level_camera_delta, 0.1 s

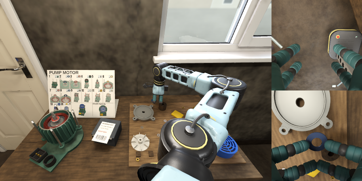R 133 483 575, 1 100 1, 15 -1 99, 21, tips 19 -18 109, 19 19 109, -19 6 108, -19 -6 108. L -411 336 -321, 0 100 0, 47 0 88, 56, tips 19 36 131, 19 -36 131, -19 -37 131, -19 36 131. Base. Head -62 34. Camera 578, 0 57 82, 100 0 0

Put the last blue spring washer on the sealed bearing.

R433484472499500501485t500503499i500495498m500497498r500503498 L500500500500500500499t500500500i500500500m500500500r500500500 B500500500
